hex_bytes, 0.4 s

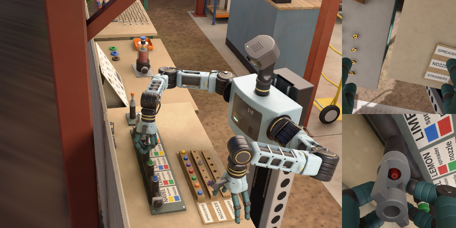R -61 1079 1393, -6 94 -32, 97 -2 -25, 0, tips 18 -6 124, 19 0 121, -19 4 125, -19 -5 125. L 238 954 969, 0 100 1, -46 -1 89, 112, tips 19 66 131, 19 -66 131, -19 -66 131, -19 66 131. Base. Camera 2076, 2 54 84, 100 -5 0

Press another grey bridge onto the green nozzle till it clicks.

8377F4862800800800FFF80665195A800A3BA63800A29A378005CCA2A7F98117F58008008000008008008008008008008008008008008008008008017FD
